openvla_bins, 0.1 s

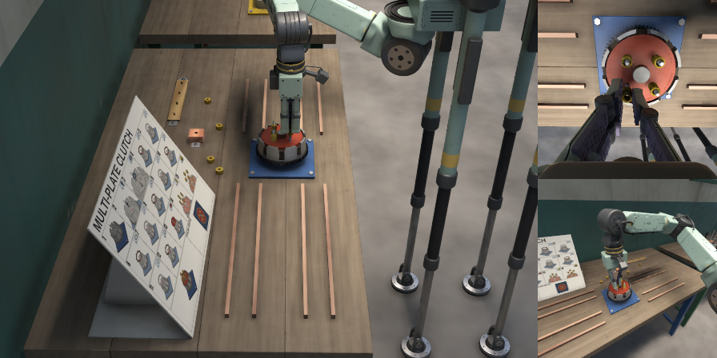R 50 -130 1722, 1 80 60, 2 -60 80, 11. Base. Camera 1052, -1 -80 -60

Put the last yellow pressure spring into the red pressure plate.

128 131 130 128 128 128 17 128 128 128
